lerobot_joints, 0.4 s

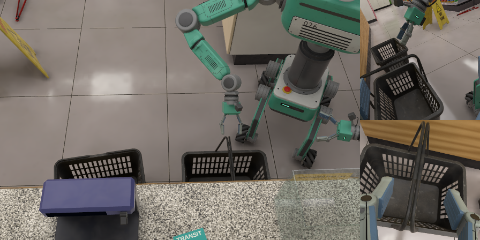R joints 52 56 94 117 15 43 62, 514 -223 490, 67 33 -66, 44 -90 0, 64. L joints 99 37 25 115 69 -47 -5, 386 107 572, 11 -98 -15, -99 -11 -5, 116. Torso joints 18. Base. Camera 1394 -113 1888, -51 -20 -84, -41 91 2
{"right_j1.pos": 52.1, "right_j2.pos": 56.1, "right_j3.pos": 94.5, "right_j4.pos": 117.3, "right_j5.pos": 15.3, "right_j6.pos": 42.9, "right_j7.pos": 61.7, "right_grip.pos": 55, "left_j1.pos": 99.5, "left_j2.pos": 37.0, "left_j3.pos": 25.5, "left_j4.pos": 114.8, "left_j5.pos": 69.3, "left_j6.pos": -47.1, "left_j7.pos": -5.4, "left_grip.pos": 100, "t1.pos": 18.4, "forward.pos": 0.0, "left.pos": 0.0, "turn_left.pos": 0.0}

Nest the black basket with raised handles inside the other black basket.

{"right_j1.pos": 50.4, "right_j2.pos": 47.8, "right_j3.pos": 94.9, "right_j4.pos": 104.8, "right_j5.pos": 14.3, "right_j6.pos": 38.6, "right_j7.pos": 60.3, "right_grip.pos": 55, "left_j1.pos": 99.4, "left_j2.pos": 37.0, "left_j3.pos": 25.5, "left_j4.pos": 114.8, "left_j5.pos": 69.3, "left_j6.pos": -47.1, "left_j7.pos": -5.5, "left_grip.pos": 100, "t1.pos": 19.0, "forward.pos": 0.0, "left.pos": 0.0, "turn_left.pos": 0.0}
